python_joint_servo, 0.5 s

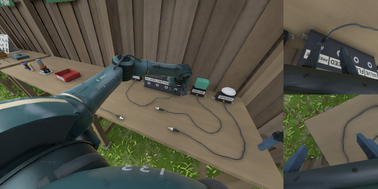R joints 77 55 -71 100 -96 99 -137, 470 -284 982, 0 0 -100, 0 100 0, 110. L joints 92 20 -104 64 68 -70 78, 671 171 955, 45 21 -87, -44 90 -1, 41. Torso joints 406. Base. Head 35 39. Camera 99 49 1345, 63 45 -63, 58 -82 0
right.servo_j([1.343, 0.959, -1.241, 1.741, -1.676, 1.732, -2.389])
right.gripper.move(0.110)
left.servo_j([1.610, 0.344, -1.811, 1.115, 1.192, -1.218, 1.354])
left.gripper.move(0.041)
torso.move(0.406)
base.move(0.000, 0.000, 0.000)
head.move(0.614, 0.683)

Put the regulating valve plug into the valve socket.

right.servo_j([1.344, 0.960, -1.241, 1.742, -1.676, 1.732, -2.389])
left.servo_j([1.636, 0.294, -1.825, 1.177, 1.221, -1.523, 1.914])
